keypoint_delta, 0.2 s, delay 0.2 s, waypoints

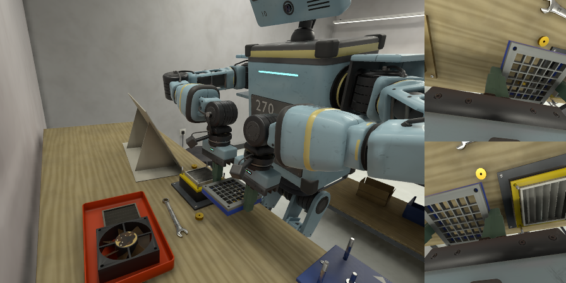R 41 335 575, 3 100 -4, -57 5 82, 0. L 120 334 462, -3 100 5, -57 -5 82, 0. Base. Camera 432, 3 34 94, 100 -8 0

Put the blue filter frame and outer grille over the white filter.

R469476562507498492502500499 L464476559495499502495500502 B500500500
